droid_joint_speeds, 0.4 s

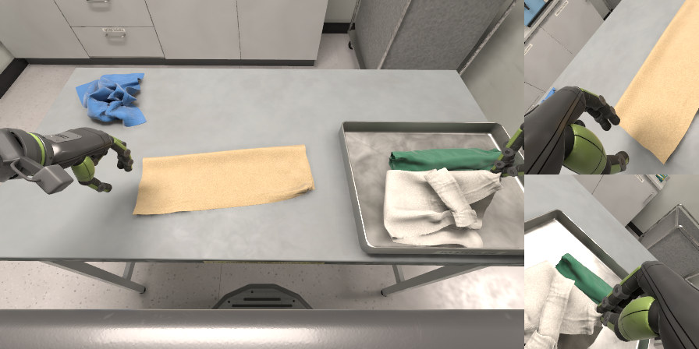R joints 115 113 -103 131 81 -65 12, 330 -419 962, 4 0 -100, 99 13 4, 0, tips 15 42 124, 25 47 125, 6 44 124, -10 43 56, -22 41 51. L joints 94 93 -100 141 66 -54 34, 345 282 916, 0 0 -100, -93 35 0, 35, tips 15 -22 124, 24 -72 126, 7 -72 125, -10 -40 66, -21 -39 60. Torso joints 374. Base. Head 0 58. Camera 88 0 1329, 53 0 -85, 0 -100 0

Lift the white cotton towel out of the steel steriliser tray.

[0.25, -0.26, 0.45, 0.07, 0.34, -0.56, 0.32, 1.00, 0.000, 0.000, 0.000, 0.000, 0.000, 0.000, 0.000, 0.000, 0.000, 0.000, 0.000, 0.000, 0.000, 0.000, 0.000, 0.00, 0.00, 0.00, 0.00, 0.00, 0.00, 0.00, 0.63, 0.000, 0.000, 0.000, 0.000, 0.000, 0.000, 0.000, 0.000, 0.000, 0.000, 0.000, 0.000, 0.000, 0.000, 0.000, 0.000, 0.000, 0.000, 0.000, 0.00, 0.00]
